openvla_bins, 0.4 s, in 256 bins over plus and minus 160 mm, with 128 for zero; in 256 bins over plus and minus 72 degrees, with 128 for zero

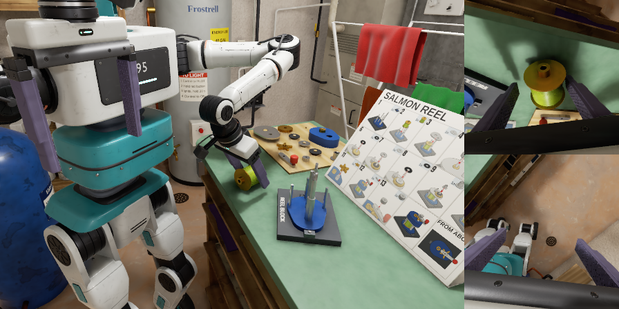R -197 -17 437, -1 89 45, -53 38 -76, 128. L 57 62 851, 36 62 70, -68 -34 65, 86. Base. Camera 476, 1 -89 -45

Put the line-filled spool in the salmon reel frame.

128 128 128 128 128 128 255 128 128 128 128 128 128 80 128 128 128
